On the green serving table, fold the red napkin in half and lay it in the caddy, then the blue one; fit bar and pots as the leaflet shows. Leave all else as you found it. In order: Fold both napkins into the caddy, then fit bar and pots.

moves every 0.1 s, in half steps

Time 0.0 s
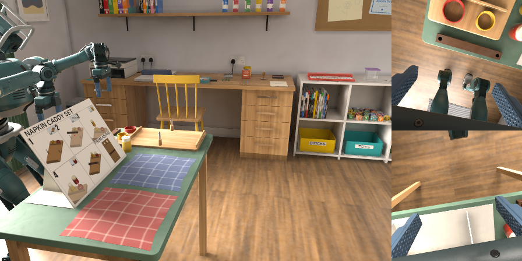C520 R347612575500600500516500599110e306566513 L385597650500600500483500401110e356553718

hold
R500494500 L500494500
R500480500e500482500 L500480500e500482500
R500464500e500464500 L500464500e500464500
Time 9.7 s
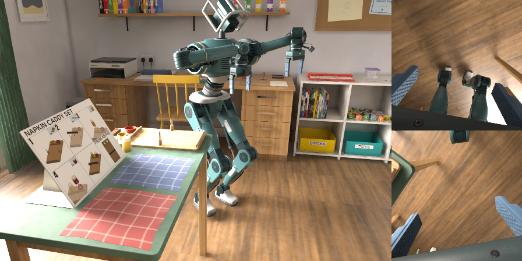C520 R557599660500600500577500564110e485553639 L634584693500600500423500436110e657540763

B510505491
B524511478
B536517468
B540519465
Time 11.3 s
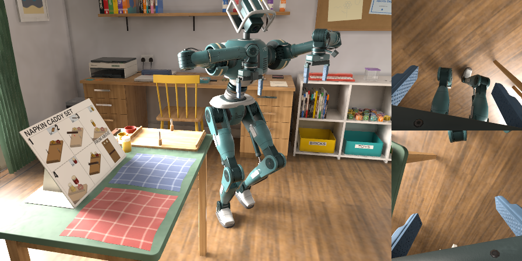C520 R565599635500600500591500541110e491553635 L649584645500600500409500460110e690540707

B548519448
B552521444
B555522441
B559523438
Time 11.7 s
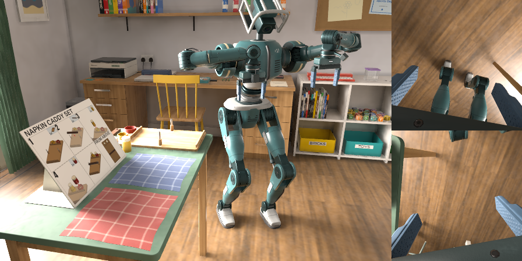C520 R565599621500600500597500525110e491553633 L649584616500600500403500476110e699540670

B561523435
B564524432
B565525430
B567526429
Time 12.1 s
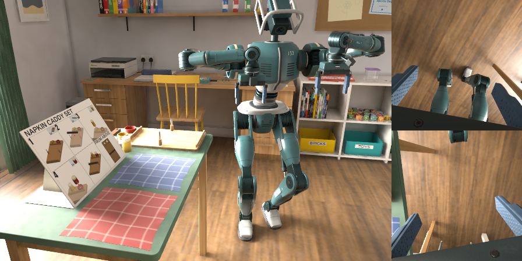C520 R561599603500600500600500505110e491553630 L642584582500600500400500496110e703540624

B568526428
B568526427
B568526427
B568526427
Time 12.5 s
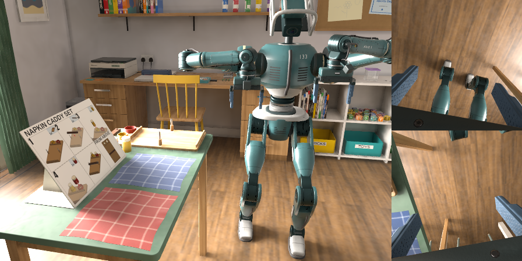C520 R553599585500600500598500482110e491553627 L627584546500600500402500518110e696540574

B568525428
B567525430
B565525431
B563524433
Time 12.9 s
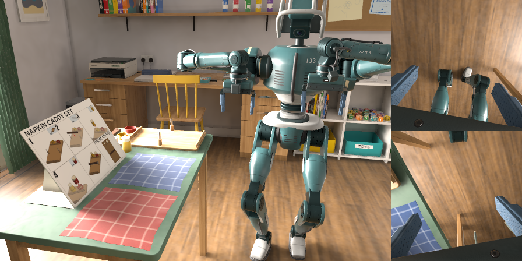C520 R543599571500600500593500464110e490553624 L609584519500600500407500536110e679540528

B560523435
B558523438
B555522441
B551520445
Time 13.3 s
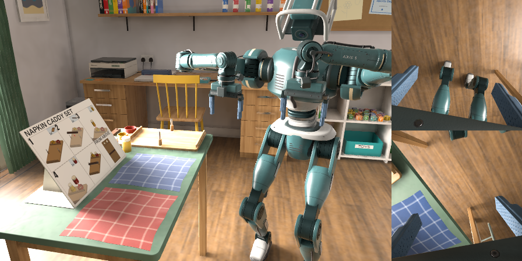C520 R528599559500600500583500445110e488553621 L582584493500600500417500556110e656540492

B547519450
B543518454
B539516458
B534514463
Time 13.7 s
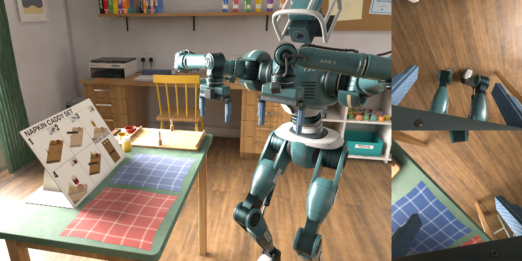C520 R518599552500600500575500433110e487553620 L561584480500600500426500567110e634540468

B529512468
B524511473
B520509479
B515506485
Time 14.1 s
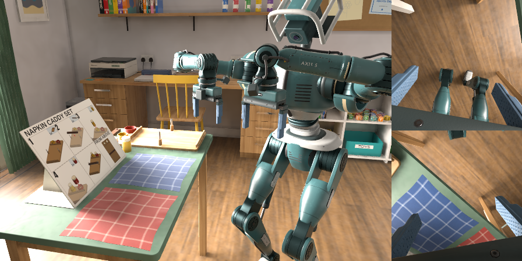C520 R511599549500600500569500427110e486553619 L548584473500600500432500573110e620540455

B509504490
hold
B504502495
B512505487
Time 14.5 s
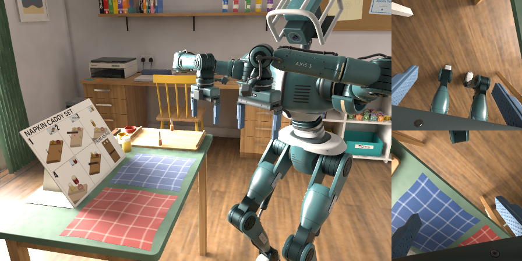C520 R509599549500600500567500426110e486553619 L545584472500600500433500575110e616540452

B523510476
B533514467
B541518459
B548520451
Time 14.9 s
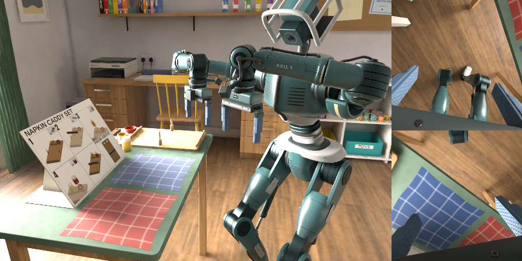C520 R501599545500600500560500420110e485553618 L529584466500600500441500580110e598540439

B553522445
B558523440
B561524437
B562525436
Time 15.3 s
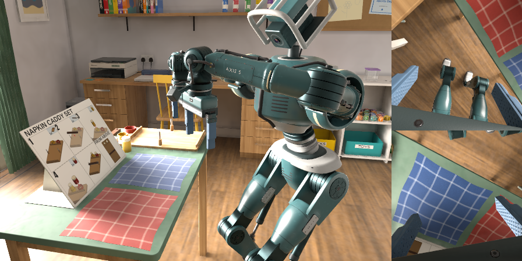C520 R488599542500600500547500412110e482553616 L503584459500600500454500589110e562540420

B562525437
B560524439
B556522442
B550520447
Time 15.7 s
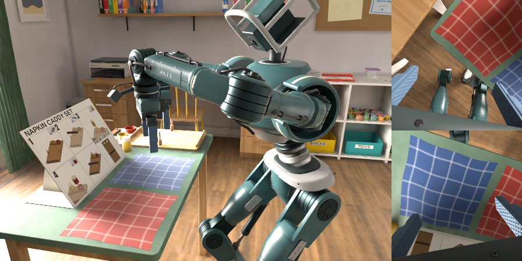C520 R470599540500600500529500404110e479553614 L469584456500600500471500596110e521540407

B544518454
B536515463
B527512471
B518508481
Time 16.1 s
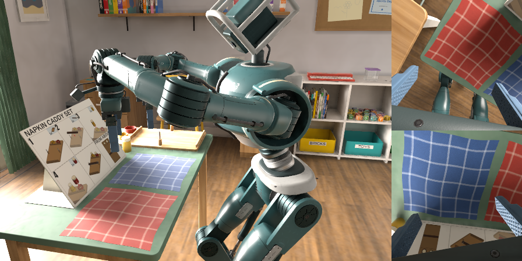C520 R458599541501600500516500401110e477553613 L446585458500600500484500599110e494540402

B509504491
hold
hold
hold
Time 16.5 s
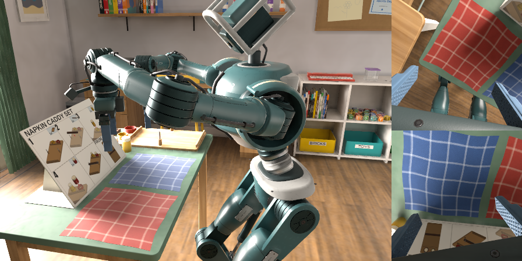C520 R456599542500600500514500401110e476553613 L442584459500600500487500599110e490540402

hold
R496508480500524500494 L496514489500524500494
R492514463500546500489 L492526479500546500489
R489518455500556500500 L489534476500556500500
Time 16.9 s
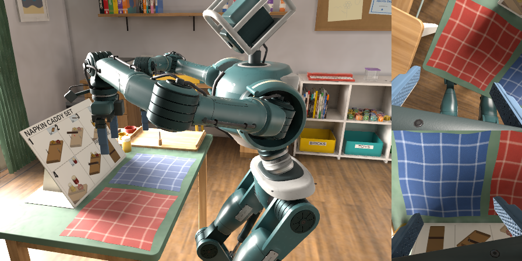C520 R455600538501600500497500400100e473553610 L441587456500600500504500600100e490542401

R489518455500558500493 L489534478500556500494
R491518457500558500500 L489532478500556500500
R491518457500556500494 L489530476500558500494e504518489
R489518457498556502500 L489532476500558500500e506514489
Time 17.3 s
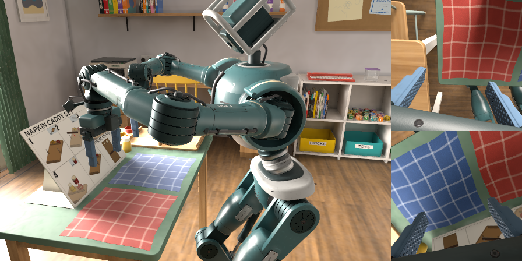C520 R453604528501600500455501411087e467553601 L439594451500600500546500589088e491547398

R491518457498556502495 L489532476500556500495e506516489
R491518457500556500500 L491532477500556500500e506518489
R491516457500556500494 L491532477500554500494
R489516457498556500500 L489530476500554502500
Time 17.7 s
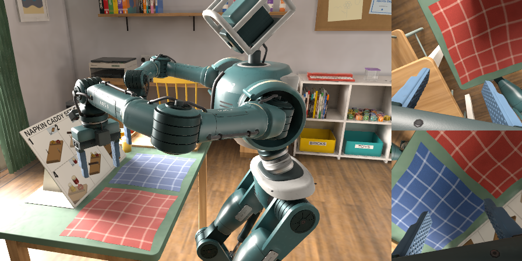C520 R451608519500600500422501438076e462554592 L437601446501600500578499562076e492551396

R489518457498556500495e484498460 L489532476500556502495
R491518455500556500500 L489532478500558500500
R491516455500556502494 L491532477500556500494
R491518457500556502500 L489532476500556500500
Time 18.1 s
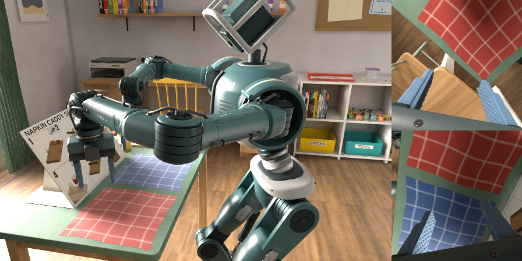C520 R449612509500600500403500476065e459554583 L435608441500600500597500524065e493555394

R491518457498558500495 L489530476498558500495
R491518457498558500500 L489532478498556502500
R492516461500552500500 L492530479500552502500
R495508475500530500500 L495518487500532500500
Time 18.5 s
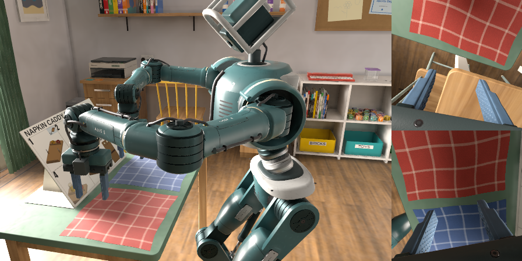C520 R447616500500600500402500518060e456555574 L432615436500600500598500483060e493559393

hold
R498500500498502502500
L500500500
R500500500500500500500
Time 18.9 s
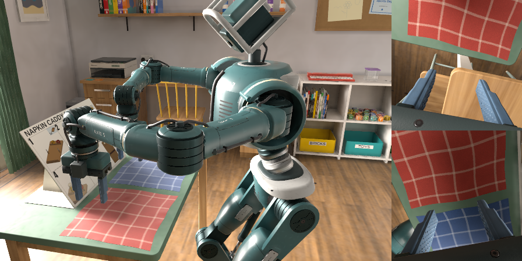C520 R446616499500600500403500522060e456556573 L432616435500600500598500478060e493560393

R502506502 L500506502
R503534504 L505536515e495506505
R503566505e498530502 L508568531
R506582507e498534502 L509582537
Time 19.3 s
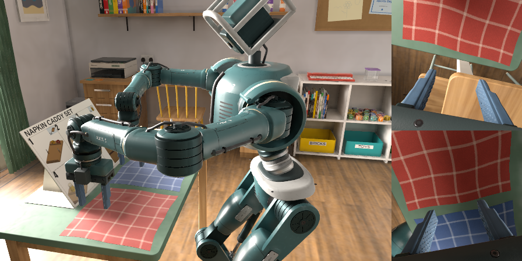C520 R447624499500600500403500522060e456559573 L433624439500600500598500478060e492561394

R506580507e498532498 L511582536
R505576505e500536498 L510578531e494526509
R503568504500500500500 L507570525e491536514
R503560504 L506560517
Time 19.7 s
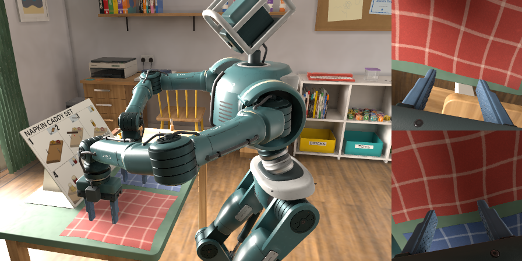C520 R448640500500600500402500522060e456567573 L435640446500600500598500478060e490569397

R503554504 L504556511
R500548500 L501548506
R500540500 L500540500
R500524500 L500524500
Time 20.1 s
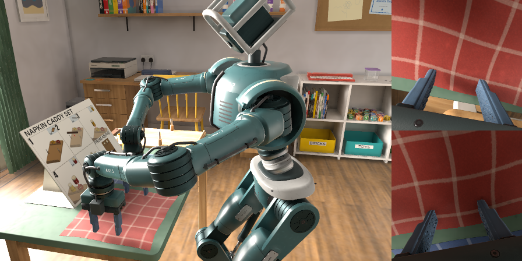C520 R449651501500600500402500522060e456573572 L436651447500600500598500478060e489575399

hold
L500500500
hold
hold
R500504500 L500502500
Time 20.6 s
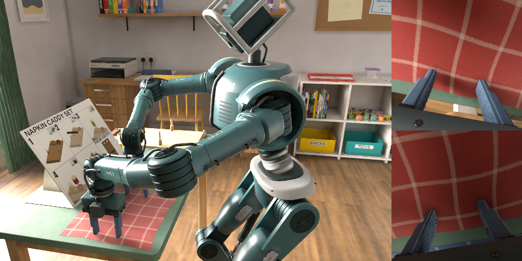C520 R448652501500600500402500522060e456573572 L436652447500600500598500478060e489575399

R500506500 L500506500
R500508500 L500510500
R500510500 L500510500
R500510500 L500510500
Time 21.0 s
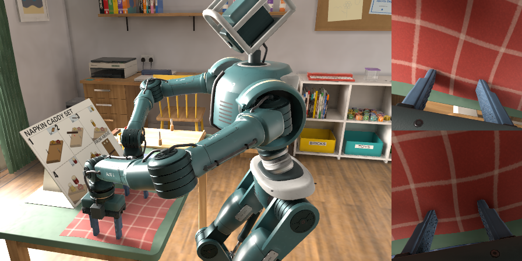C520 R448653501500600500402500522060e457574571 L436653447500600500598500478060e489576399

R500512500 L500510500500500500497
R500510500 L500510500502500500509
hold
hold
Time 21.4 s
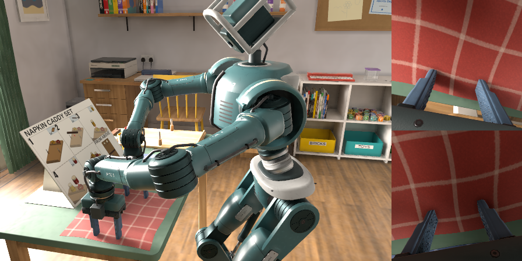C520 R448653501501600500402501522060e457574571 L436653447500600500598500478059e489576399

hold
hold
R500510500500500500490 L500510500500502500492
R500510500500500500490 L500510500500502500490
R500510500500502500490 L500510500500502500490
